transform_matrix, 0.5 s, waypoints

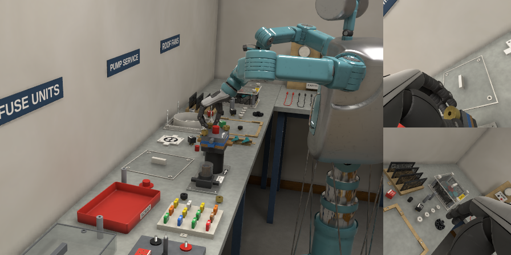R 427 -361 270, 0 0 -100, 26 -97 0, 96, tips 15 -12 123, 24 105 124, 6 106 125. L 515 162 178, 0 -1 -100, -93 -36 1, 17, tips 16 -31 124, 24 -63 125, 6 -62 125. Base. Camera 166 1733 699, 25 -92 -32, -96 -27 4
right matrix: 0.965 0.261 -0.004 0.427 0.261 -0.965 0.000 -0.361 -0.004 -0.001 -1.000 0.270; gripper: 0.096; thumb: 0.015 -0.012 0.123; index: 0.024 0.105 0.124; middle: 0.006 0.106 0.125
left matrix: 0.358 -0.934 -0.002 0.515 -0.934 -0.358 -0.011 0.162 0.010 0.006 -1.000 0.178; gripper: 0.017; thumb: 0.016 -0.031 0.124; index: 0.024 -0.063 0.125; middle: 0.006 -0.062 0.125
base: 0.000 0.000 0.000

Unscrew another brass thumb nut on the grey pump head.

right matrix: 0.965 0.262 -0.004 0.427 0.262 -0.965 0.000 -0.361 -0.004 -0.001 -1.000 0.270
left matrix: 0.997 -0.072 -0.007 0.515 -0.072 -0.997 -0.003 0.163 -0.006 0.004 -1.000 0.177; gripper: 0.002; thumb: 0.017 -0.042 0.121; index: 0.023 -0.056 0.123; middle: 0.006 -0.055 0.122
